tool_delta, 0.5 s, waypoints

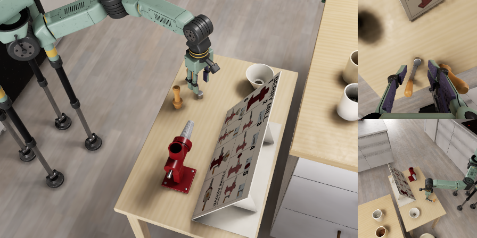R 13 1094 920, 1 100 0, -74 0 -67, 50. Base. Camera 1178, -4 82 57, 100 5 0

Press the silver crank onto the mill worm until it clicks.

R500500520500500500500 B500500500
